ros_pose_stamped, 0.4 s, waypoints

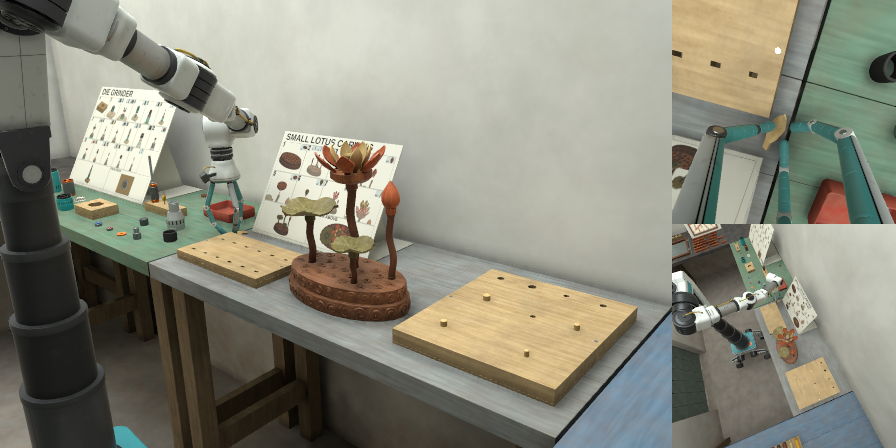R 549 184 14, 0 -4 -100, 18 98 -4, 25, tips 0 -21 200, 15 9 199, -15 9 199. Base. Camera -303 -1208 543, 63 71 -31, 74 -68 -4
pose: {position: {x: 0.5489, y: 0.1838, z: 0.0144}, orientation: {x: 0.092, y: 0.996, z: -0.021, w: 0.001}}
gripper: {position: 0.0250}
thumb: {thumb_x: 0.0000, thumb_y: -0.0215, thumb_z: 0.1996}
index: {index_x: 0.0151, index_y: 0.0087, index_z: 0.1992}
middle: {middle_x: -0.0154, middle_y: 0.0090, middle_z: 0.1991}
base: {forward: 0.0000, left: 0.0000, turn_left: 0.000}

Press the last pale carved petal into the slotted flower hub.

pose: {position: {x: 0.5489, y: 0.1854, z: 0.0119}, orientation: {x: 0.087, y: 0.996, z: -0.016, w: 0.000}}
gripper: {position: 0.0018}
thumb: {thumb_x: 0.0000, thumb_y: -0.0149, thumb_z: 0.1988}
index: {index_x: 0.0087, index_y: 0.0054, index_z: 0.1992}
middle: {middle_x: -0.0112, middle_y: 0.0064, middle_z: 0.1991}
base: {forward: 0.0000, left: 0.0001, turn_left: 0.000}
